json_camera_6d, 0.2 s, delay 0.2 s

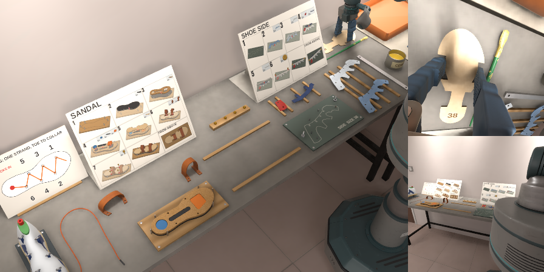R 690 -467 2197, 12 77 63, 56 47 -68, 60. Base. Camera 1354, 0 -66 -75
{"arm": {"position": [0.690, -0.467, 2.197], "rotation": [0.818, -0.438, 0.373, 0.562, 0.470, -0.680], "gripper": 0.060}, "base": [0.000, 0.000, 0.000]}

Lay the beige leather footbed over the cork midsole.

{"arm": {"position": [0.683, -0.465, 2.189], "rotation": [0.818, -0.434, 0.377, 0.568, 0.505, -0.650], "gripper": 0.069}, "base": [0.000, 0.000, 0.000]}
